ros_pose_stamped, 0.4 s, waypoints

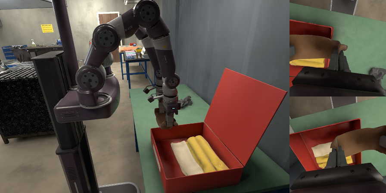R 383 -175 191, -1 1 -100, 1 100 1, 7. L 376 -34 190, -1 1 -100, 1 100 1, 7. Base. Camera 195 -830 631, 10 91 -40, 99 -13 -4
right_pose: {position: {x: 0.3827, y: -0.1747, z: 0.1913}, orientation: {x: -0.004, y: -1.000, z: -0.006, w: 0.004}}
right_gripper: {position: 0.0066}
left_pose: {position: {x: 0.3760, y: -0.0345, z: 0.1902}, orientation: {x: -0.006, y: -1.000, z: -0.007, w: 0.004}}
left_gripper: {position: 0.0068}
base: {forward: 0.0000, left: 0.0000, turn_left: 0.000}

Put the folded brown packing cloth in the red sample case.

right_pose: {position: {x: 0.3655, y: -0.3105, z: 0.1860}, orientation: {x: -0.006, y: -1.000, z: -0.004, w: 0.003}}
right_gripper: {position: 0.0057}
left_pose: {position: {x: 0.3576, y: -0.1704, z: 0.1847}, orientation: {x: -0.006, y: -1.000, z: -0.006, w: 0.001}}
left_gripper: {position: 0.0073}
base: {forward: 0.0000, left: 0.0001, turn_left: 0.000}
